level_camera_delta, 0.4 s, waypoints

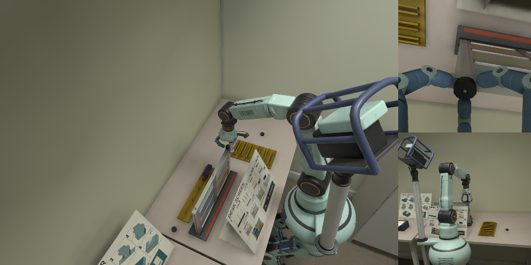R 74 1019 862, 0 100 0, -73 0 -69, 33, tips 0 -25 133, 21 12 132, -21 12 133. Base. Camera 1266, -6 72 69, 100 8 0

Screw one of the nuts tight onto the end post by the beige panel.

R500500500501400500499t500500500i500500500m500500500 B500500500
